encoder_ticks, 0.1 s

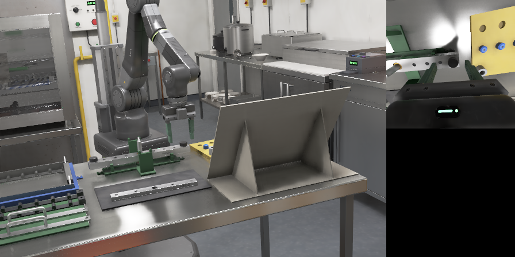R joints -11 31 100 1 50 22, 483 20 80, 0 1 -100, 19 98 1, 70. Torso joints 470. Base. Camera 1858 -686 524, -85 47 -26, 50 86 -8
1920,2396,3184,2054,2612,2294,70,470,0,0,2048

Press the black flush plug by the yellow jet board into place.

1908,2399,3180,2049,2614,2310,41,470,0,0,2048
